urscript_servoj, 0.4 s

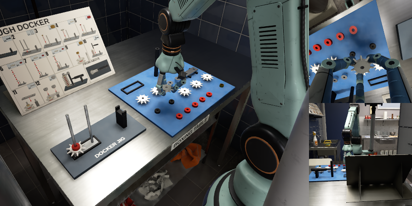R joints 20 11 119 3 43 -54, 370 -140 96, 1 -1 -100, 85 52 0, 32, tips 0 -21 145, 23 11 146, -23 11 146. Torso joints 283. Base. Camera -13 423 598, 47 -60 -65, -76 -64 4
servoj([0.3523, 0.1932, 2.0760, 0.0544, 0.7440, -0.9383])
rq_move(197)
set_thumb([0.000, -0.021, 0.145])
set_index([0.023, 0.011, 0.146])
set_middle([-0.023, 0.011, 0.146])
set_torso([0.283])
set_base([0.000, 0.000, 0.0000])

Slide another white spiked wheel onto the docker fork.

servoj([0.0807, 0.1069, 1.9977, 0.0070, 0.9072, -0.6336])
rq_move(224)
set_thumb([0.000, -0.020, 0.145])
set_index([0.016, 0.010, 0.144])
set_middle([-0.016, 0.010, 0.145])
set_base([0.000, 0.000, -0.0001])
